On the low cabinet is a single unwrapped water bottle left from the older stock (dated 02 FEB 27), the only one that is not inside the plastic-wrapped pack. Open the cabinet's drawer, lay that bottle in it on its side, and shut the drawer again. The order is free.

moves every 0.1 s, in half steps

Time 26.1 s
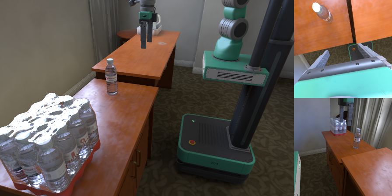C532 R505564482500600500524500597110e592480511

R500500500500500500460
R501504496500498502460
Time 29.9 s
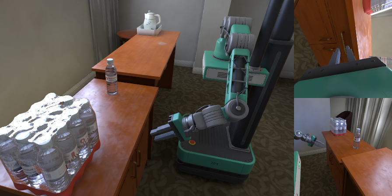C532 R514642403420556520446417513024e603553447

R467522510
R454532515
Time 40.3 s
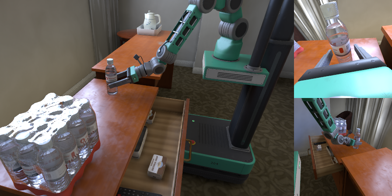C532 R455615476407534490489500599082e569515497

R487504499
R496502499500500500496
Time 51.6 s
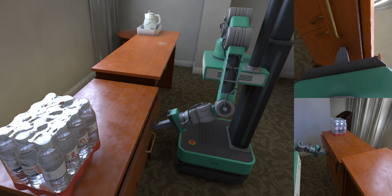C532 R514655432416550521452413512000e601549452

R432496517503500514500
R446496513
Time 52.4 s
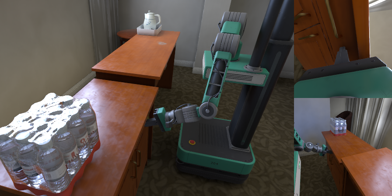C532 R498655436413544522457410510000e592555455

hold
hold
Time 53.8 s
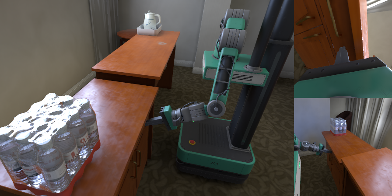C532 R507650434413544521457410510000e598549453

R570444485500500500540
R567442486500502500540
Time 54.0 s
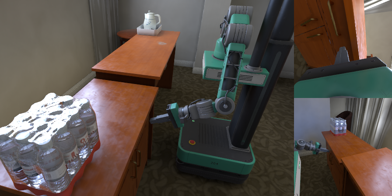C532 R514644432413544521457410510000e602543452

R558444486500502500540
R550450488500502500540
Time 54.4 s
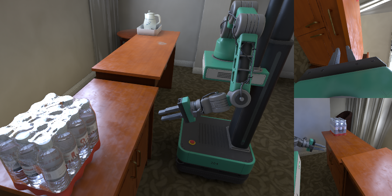C532 R524634430413544521457410511029e609534452

R512490499500500500540
R504494499500500500532
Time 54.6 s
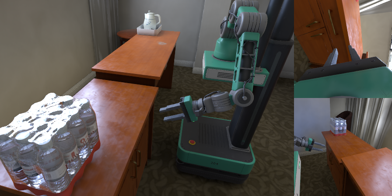C532 R526633430413544521457410510047e610533452

hold
hold
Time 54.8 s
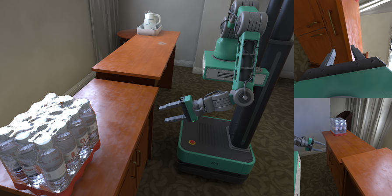C532 R526633429413544521457410510065e611533452

hold
hold
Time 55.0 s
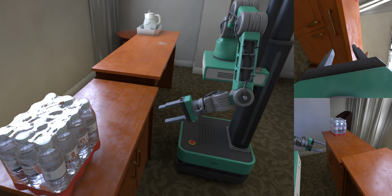C532 R526633429413544521457410510070e611533452

hold
hold
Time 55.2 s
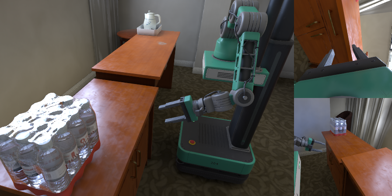C532 R526633429413544521457410510070e610533452

hold
hold
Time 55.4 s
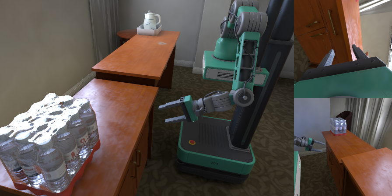C532 R525633429413544521457410510070e610533452

hold
hold
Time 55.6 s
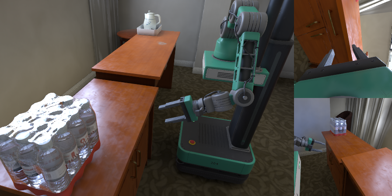C532 R525633429413544521457410510070e610533452

done
